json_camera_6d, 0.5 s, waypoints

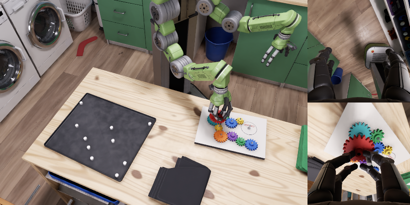R 319 64 1265, 14 78 61, 91 -35 24, 16, tips 18 -15 147, 18 17 146, -18 10 145, -18 -10 144. L 697 -258 1518, 4 62 78, -85 43 -30, 126, tips 18 74 147, 18 -74 147, -18 -74 147, -18 74 147. Base. Camera 1148, -4 -62 -78
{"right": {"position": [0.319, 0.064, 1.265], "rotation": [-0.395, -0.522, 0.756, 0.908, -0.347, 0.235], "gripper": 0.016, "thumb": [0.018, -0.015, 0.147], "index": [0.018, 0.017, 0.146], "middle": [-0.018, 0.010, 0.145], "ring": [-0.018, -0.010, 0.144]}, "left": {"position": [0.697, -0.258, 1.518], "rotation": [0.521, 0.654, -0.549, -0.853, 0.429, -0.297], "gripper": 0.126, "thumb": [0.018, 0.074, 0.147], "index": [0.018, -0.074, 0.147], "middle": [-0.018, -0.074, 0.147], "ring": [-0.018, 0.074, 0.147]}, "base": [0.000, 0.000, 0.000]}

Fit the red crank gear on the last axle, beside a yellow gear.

{"right": {"position": [0.462, 0.083, 1.250], "rotation": [-0.708, -0.323, 0.629, 0.667, -0.599, 0.444], "gripper": 0.001, "thumb": [0.018, -0.010, 0.145], "index": [0.018, 0.011, 0.144], "middle": [-0.018, 0.010, 0.145], "ring": [-0.018, -0.010, 0.144]}, "left": {"position": [0.697, -0.258, 1.518], "rotation": [0.521, 0.653, -0.550, -0.853, 0.429, -0.298], "gripper": 0.126, "thumb": [0.018, 0.074, 0.147], "index": [0.018, -0.074, 0.147], "middle": [-0.018, -0.074, 0.147], "ring": [-0.018, 0.074, 0.147]}, "base": [0.000, 0.000, 0.000]}
